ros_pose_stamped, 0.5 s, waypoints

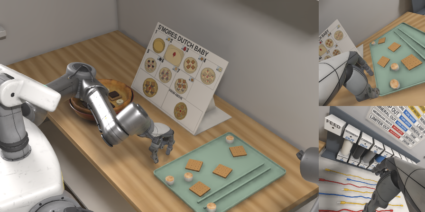R 713 -410 237, 0 0 -100, 97 -26 0, 104, tips 9 -10 133, 25 112 135, 7 113 135, -11 113 131. L 525 161 94, 0 1 -100, -94 -33 0, 23, tips 14 -24 134, 16 -78 136, 7 -47 80, -11 -43 71. Base. Camera -81 -942 1163, 39 72 -57, 87 -48 -1
right_pose: {position: {x: 0.7134, y: -0.4099, z: 0.2368}, orientation: {x: -0.793, y: -0.609, z: 0.001, w: 0.002}}
right_gripper: {position: 0.1037}
right_thumb: {thumb_x: 0.0088, thumb_y: -0.0100, thumb_z: 0.1331}
right_index: {index_x: 0.0249, index_y: 0.1122, index_z: 0.1349}
right_middle: {middle_x: 0.0065, middle_y: 0.1127, middle_z: 0.1353}
right_ring: {ring_x: -0.0114, ring_y: 0.1131, ring_z: 0.1313}
left_pose: {position: {x: 0.5250, y: 0.1609, z: 0.0943}, orientation: {x: -0.816, y: 0.578, z: 0.003, w: 0.004}}
left_gripper: {position: 0.0230}
left_thumb: {thumb_x: 0.0141, thumb_y: -0.0235, thumb_z: 0.1341}
left_index: {index_x: 0.0165, index_y: -0.0781, index_z: 0.1355}
left_middle: {middle_x: 0.0067, middle_y: -0.0472, middle_z: 0.0802}
left_ring: {ring_x: -0.0111, ring_y: -0.0433, ring_z: 0.0713}
base: {forward: 0.0000, left: 0.0000, turn_left: 0.000}

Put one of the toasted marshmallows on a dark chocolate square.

right_pose: {position: {x: 0.7134, y: -0.4099, z: 0.2370}, orientation: {x: -0.793, y: -0.609, z: 0.000, w: 0.002}}
left_pose: {position: {x: 0.5307, y: 0.1179, z: 0.0631}, orientation: {x: -0.805, y: 0.593, z: 0.001, w: 0.001}}
left_thumb: {thumb_x: 0.0139, thumb_y: -0.0229, thumb_z: 0.1341}
left_index: {index_x: 0.0162, index_y: -0.0785, index_z: 0.1355}
left_middle: {middle_x: 0.0066, middle_y: -0.0465, middle_z: 0.0797}
left_ring: {ring_x: -0.0111, ring_y: -0.0432, ring_z: 0.0707}
base: {forward: 0.0001, left: 0.0000, turn_left: 0.000}
